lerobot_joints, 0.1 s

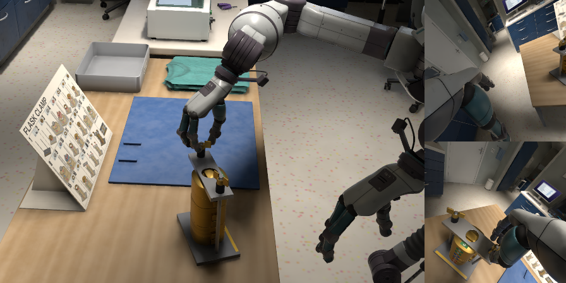R joints 126 28 -88 100 72 -68 50, 762 81 269, -1 1 -100, 89 46 -1, 27, tips 18 34 153, 33 80 155, 10 83 155. L joints 82 111 -38 136 81 -73 58, 475 492 322, 1 0 -100, -92 -39 -1, 119, tips 22 14 152, 30 -130 154, 6 -130 154. Torso joints 435. Base. Camera 792 1242 1019, -4 -84 -54, -100 2 4
{"right_j1.pos": 126.1, "right_j2.pos": 27.8, "right_j3.pos": -88.3, "right_j4.pos": 100.1, "right_j5.pos": 72.0, "right_j6.pos": -68.4, "right_j7.pos": 49.6, "right_grip.pos": 23, "right_thumb_x.pos": 18.4, "right_thumb_y.pos": 34.3, "right_thumb_z.pos": 153.3, "right_index_x.pos": 33.3, "right_index_y.pos": 80.3, "right_index_z.pos": 154.9, "right_middle_x.pos": 9.8, "right_middle_y.pos": 83.1, "right_middle_z.pos": 155.3, "left_j1.pos": 82.4, "left_j2.pos": 110.9, "left_j3.pos": -37.6, "left_j4.pos": 135.8, "left_j5.pos": 81.1, "left_j6.pos": -72.8, "left_j7.pos": 57.8, "left_grip.pos": 100, "left_thumb_x.pos": 21.5, "left_thumb_y.pos": 13.7, "left_thumb_z.pos": 151.9, "left_index_x.pos": 29.9, "left_index_y.pos": -129.6, "left_index_z.pos": 153.6, "left_middle_x.pos": 5.8, "left_middle_y.pos": -130.1, "left_middle_z.pos": 154.5, "t1.pos": 435.2, "forward.pos": 0.0, "left.pos": 0.0, "turn_left.pos": 0.0}

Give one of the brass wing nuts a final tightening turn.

{"right_j1.pos": 127.7, "right_j2.pos": 24.5, "right_j3.pos": -90.0, "right_j4.pos": 100.4, "right_j5.pos": 66.0, "right_j6.pos": -79.0, "right_j7.pos": 70.8, "right_grip.pos": 20, "right_thumb_x.pos": 21.6, "right_thumb_y.pos": 35.7, "right_thumb_z.pos": 153.2, "right_index_x.pos": 33.3, "right_index_y.pos": 80.3, "right_index_z.pos": 154.9, "right_middle_x.pos": 8.8, "right_middle_y.pos": 79.0, "right_middle_z.pos": 154.3, "left_j1.pos": 82.3, "left_j2.pos": 110.8, "left_j3.pos": -37.5, "left_j4.pos": 135.8, "left_j5.pos": 81.1, "left_j6.pos": -72.9, "left_j7.pos": 57.9, "left_grip.pos": 100, "left_thumb_x.pos": 21.5, "left_thumb_y.pos": 13.7, "left_thumb_z.pos": 151.9, "left_index_x.pos": 29.9, "left_index_y.pos": -129.6, "left_index_z.pos": 153.6, "left_middle_x.pos": 5.8, "left_middle_y.pos": -130.1, "left_middle_z.pos": 154.5, "t1.pos": 435.2, "forward.pos": 0.0, "left.pos": -0.1, "turn_left.pos": 0.0}
